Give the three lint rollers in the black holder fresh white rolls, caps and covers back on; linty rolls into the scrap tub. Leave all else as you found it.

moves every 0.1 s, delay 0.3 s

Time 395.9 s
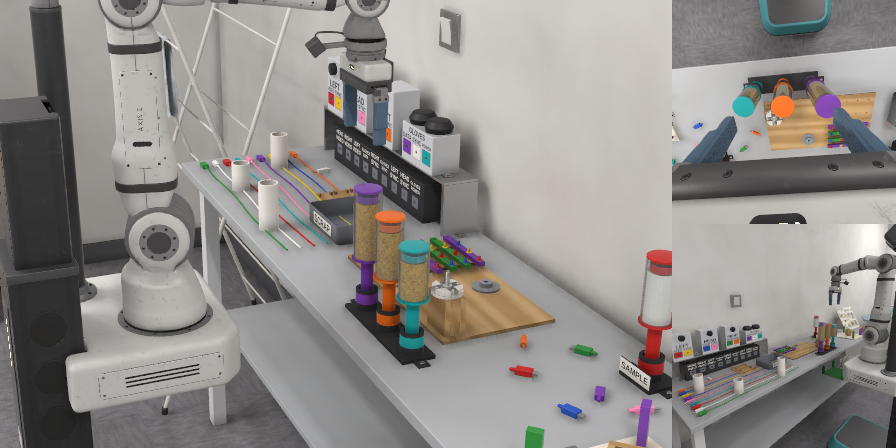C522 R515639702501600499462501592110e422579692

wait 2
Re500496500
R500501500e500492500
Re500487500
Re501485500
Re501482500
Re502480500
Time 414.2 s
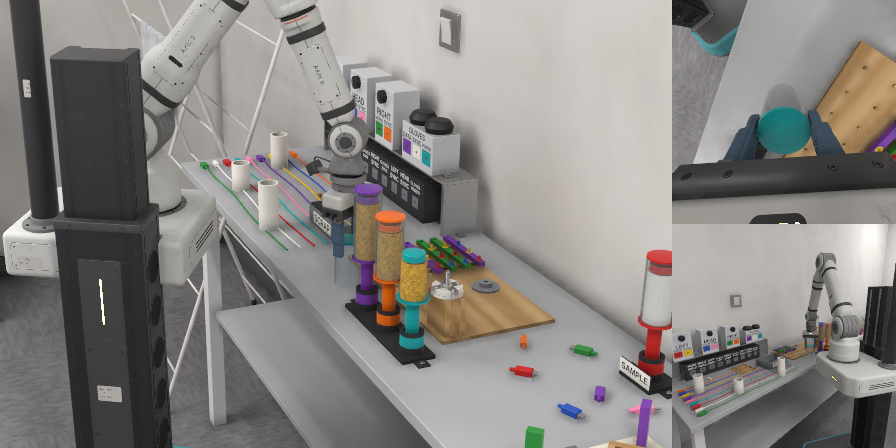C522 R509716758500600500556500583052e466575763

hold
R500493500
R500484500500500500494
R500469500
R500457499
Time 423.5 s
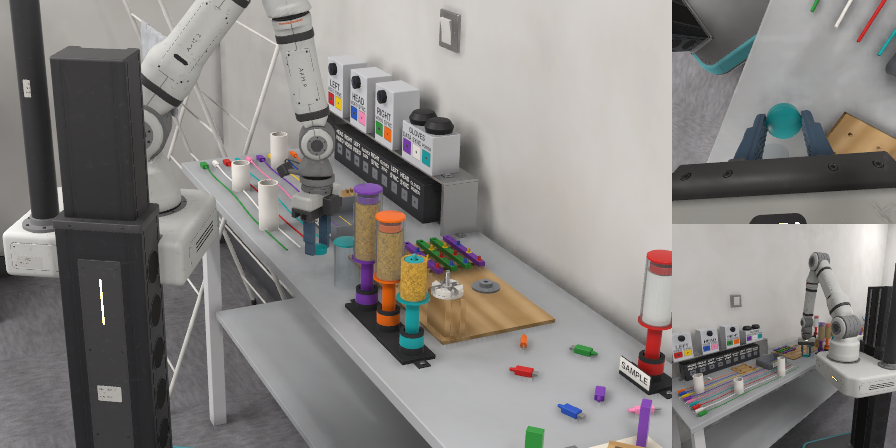C522 R494722775500600500556500583038e468577773

hold
hold
hold
hold
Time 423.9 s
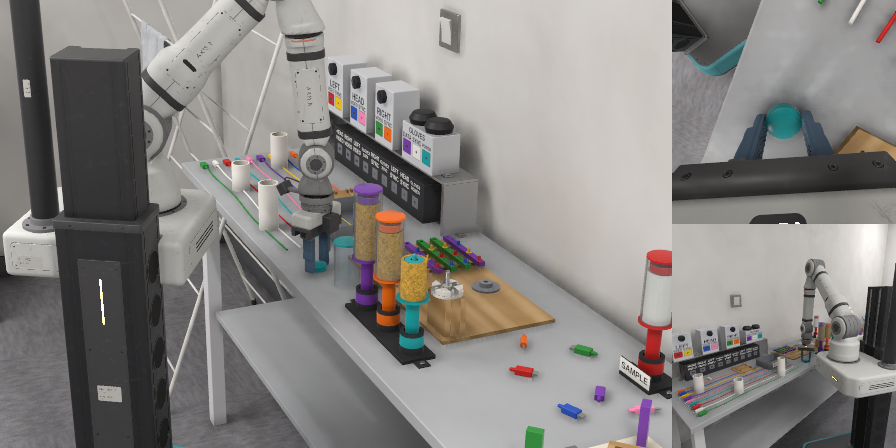C522 R494732775500600500556500583038e475583774

hold
hold
hold
R500494500
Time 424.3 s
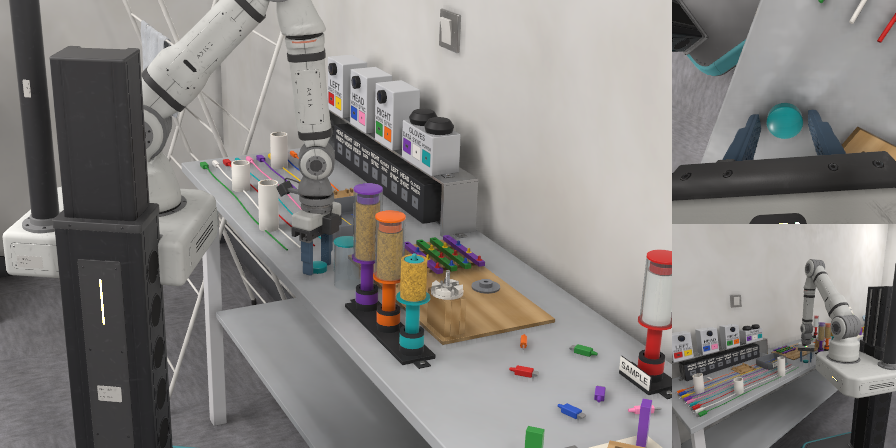C522 R494732775500600500556500583053e476583774

R500485500500500500507
R500471500
R501459499
R502450496
R503446493
R505444489
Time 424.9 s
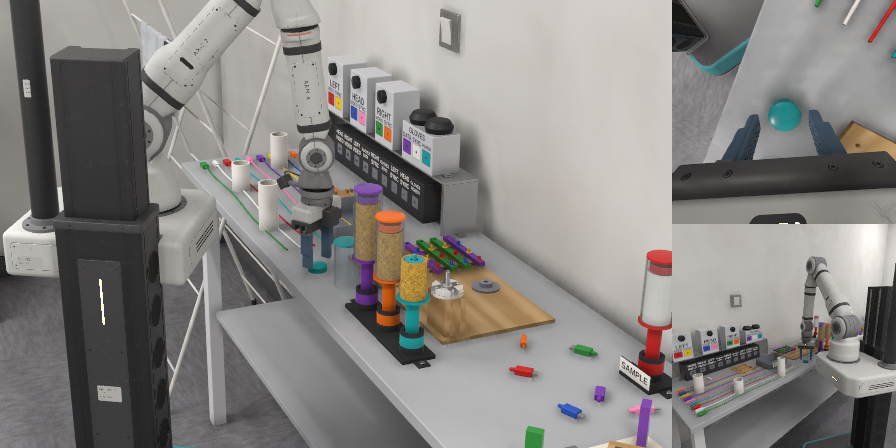C522 R494727775500600500556500583059e470578774

R507444486
R510446481
R512449476
R514453471
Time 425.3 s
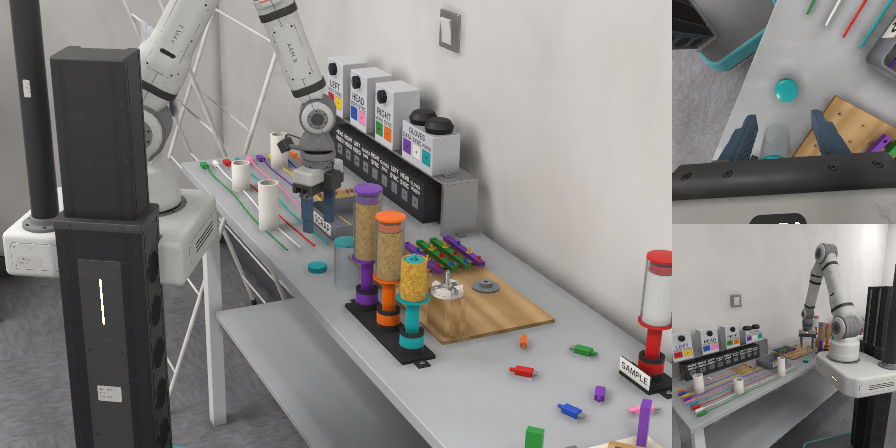C522 R495706773501600500556500583060e450566772

R516456467
R518461462
R520466458
R521471454
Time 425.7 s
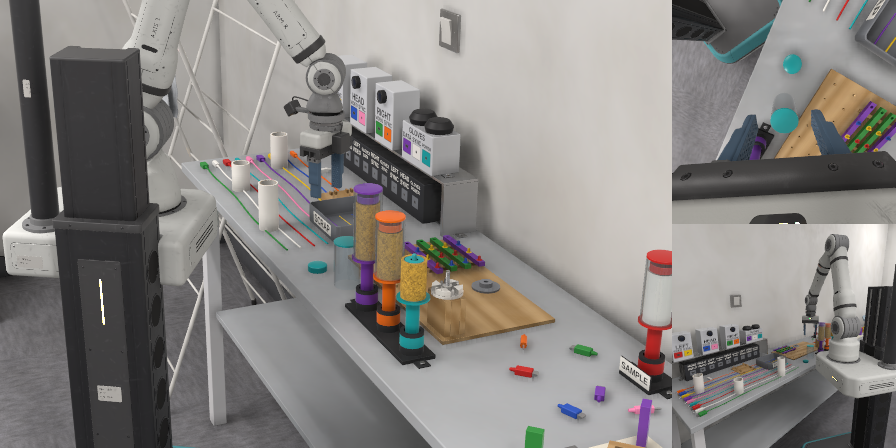C522 R499687765501600500556500583060e434560769

R522475452
R523480451
R524485450
R524488448
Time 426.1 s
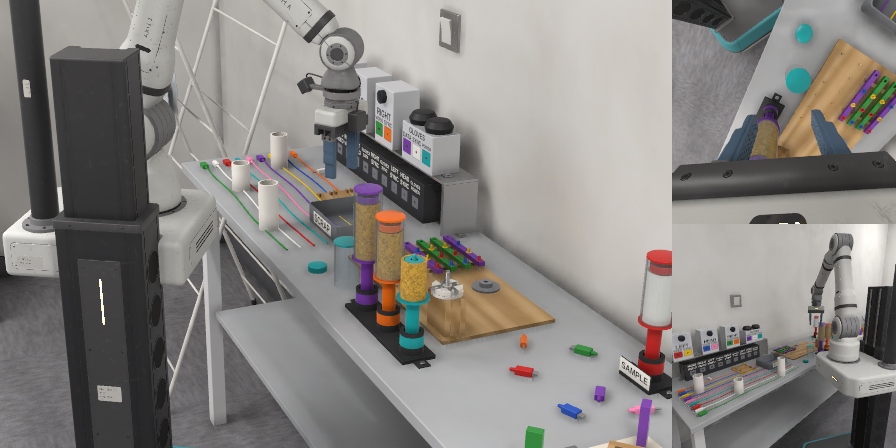C522 R507670747500600500556500583060e432559765

R524490447
R524492447
R525495448
R525499447
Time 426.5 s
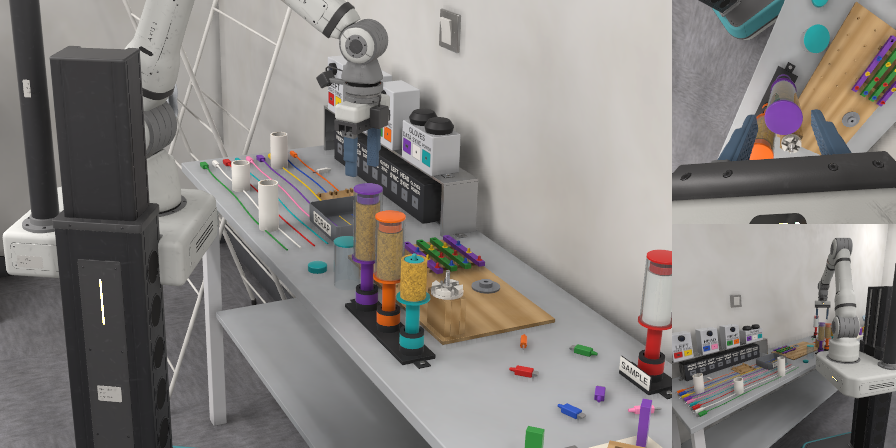C522 R516663727500600500556500583060e440562758

R524504447
R523511449
R522519453
R517530463
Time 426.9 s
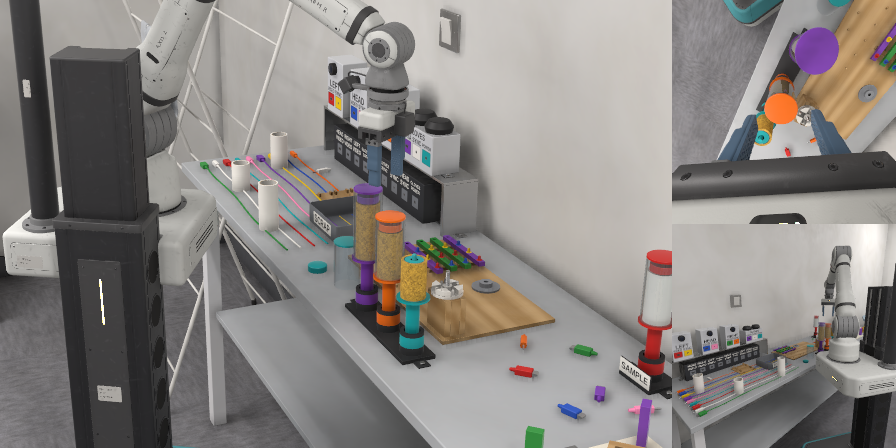C522 R525661709500600500556500583060e450569747

R512536474
R506531487
R503520495
R500509500
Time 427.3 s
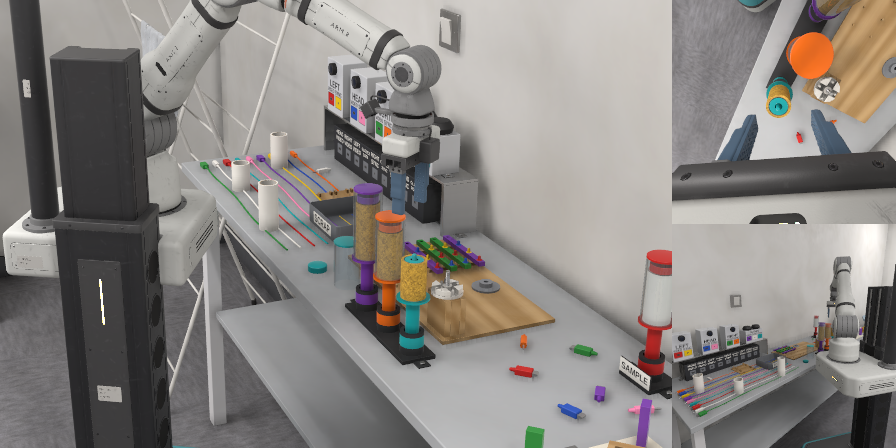C522 R535666689500600500556500583060e461580735

hold
hold
R500500500
hold
